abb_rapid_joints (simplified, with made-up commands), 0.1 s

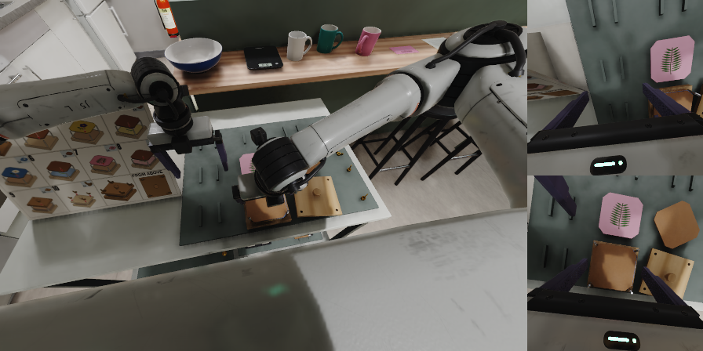R joints 92 23 -106 129 -115 82 109, 354 -60 81, 30 0 -96, 2 -100 1, 128. L joints 89 31 -95 97 -91 84 67, 460 113 101, -1 -1 -100, 0 -100 1, 128. Torso joints 371. Base. Head -10 57. Camera 138 -12 526, 53 -10 -84, -18 -98 0
T_ROB_R: MoveAbsJ [91.7,23.2,-106.3,129.1,-115.4,82.3,108.7], v10, fine, tool0;
T_ROB_R: g_MoveTo 128.0;
T_ROB_L: MoveAbsJ [89.1,30.5,-95.4,97.4,-91.0,84.2,67.1], v10, fine, tool0;
T_ROB_L: g_MoveTo 128.0;
Set_torso [371.2];
Set_base [0.0,0.0,0.0];
Set_head [-10.5,57.4];

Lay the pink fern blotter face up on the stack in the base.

T_ROB_R: MoveAbsJ [95.4,30.9,-105.1,127.8,-108.4,79.4,93.9], v400, fine, tool0;
T_ROB_L: MoveAbsJ [88.7,22.6,-94.9,90.9,-90.9,84.5,68.5], v400, fine, tool0;
Set_base [-0.1,0.0,0.0];
Set_head [-10.4,57.3];
